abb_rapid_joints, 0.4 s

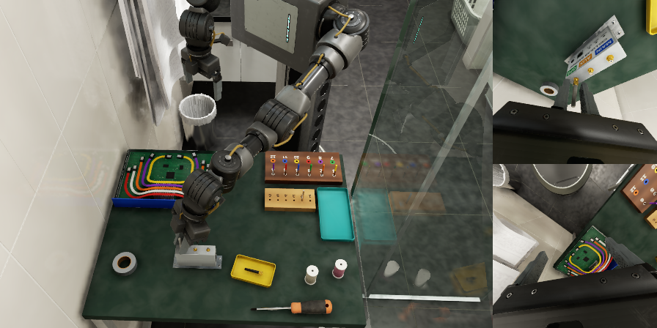R joints 142 -8 -129 101 -34 43 -158, 456 12 236, 0 0 -100, 0 100 0, 110. L joints 71 1 11 32 0 -82 -25, 821 278 92, 36 -13 -92, 32 95 0, 20. Torso joints 655. Camera 1111 763 1077, -47 -42 -77, -66 75 0
T_ROB_R: MoveAbsJ [141.9,-7.6,-128.9,100.9,-34.3,42.7,-158.0], vmax, fine, tool0;
T_ROB_R: g_MoveTo 110.0;
T_ROB_L: MoveAbsJ [71.0,1.2,10.5,32.3,-0.5,-82.3,-24.7], vmax, fine, tool0;
T_ROB_L: g_MoveTo 20.1;
Set_torso [654.9];

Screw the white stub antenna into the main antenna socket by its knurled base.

T_ROB_L: MoveAbsJ [74.9,3.3,15.1,23.1,-7.6,-79.7,-33.0], vmax, fine, tool0;
